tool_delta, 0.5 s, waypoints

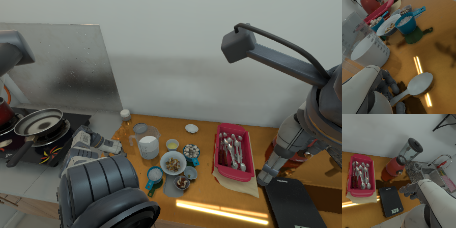R 186 204 132, 0 100 0, 80 0 60, 96, tips 15 -12 123, 21 106 124, 4 106 125, -13 107 122, -28 104 102. L -281 655 404, 3 100 -3, -99 3 -10, 9, tips 18 -30 106, 18 -64 108, 6 -43 74, -10 -41 66, -21 -39 60. Camera 650, 0 64 77, 100 0 0

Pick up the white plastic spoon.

R501500500 L501500500500500500492t500495500i501505500m500500500r500500500l500500499
